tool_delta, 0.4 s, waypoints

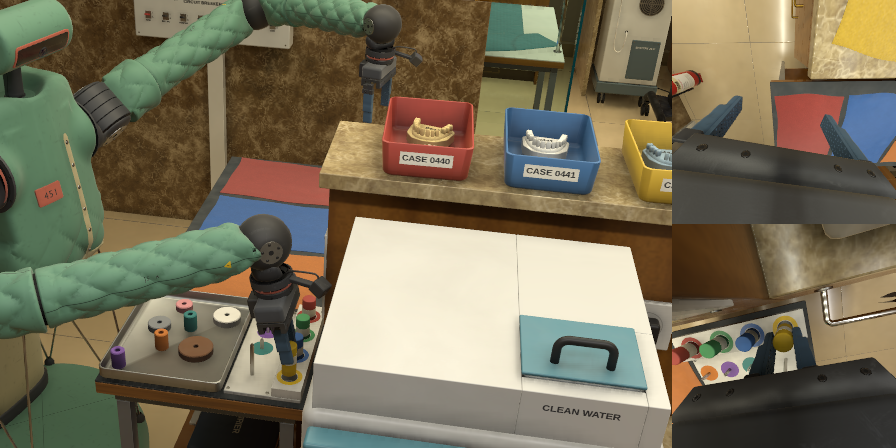R -41 919 1202, 20 98 -3, -16 0 -99, 24. L 131 815 2022, 0 100 0, -39 0 -92, 110. Base. Camera 998, 2 49 87, 100 -4 0

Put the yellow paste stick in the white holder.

R499500508500500500497 L500500500500500500500 B500500500
